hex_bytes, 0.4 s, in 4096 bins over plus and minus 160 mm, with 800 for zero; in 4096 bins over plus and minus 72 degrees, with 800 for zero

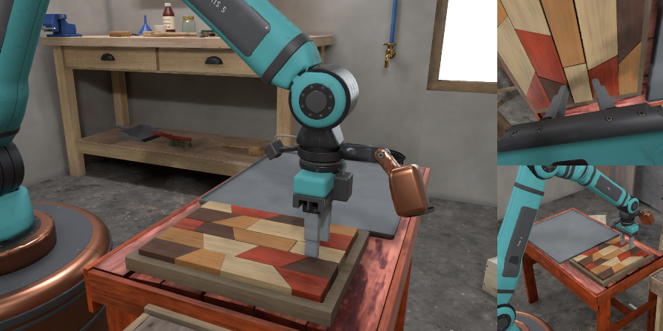R 105 316 605, 0 100 0, 43 0 90, 46. Camera 926, 0 30 95, 100 1 0

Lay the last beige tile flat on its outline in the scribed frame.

9537F053D7FF805800000
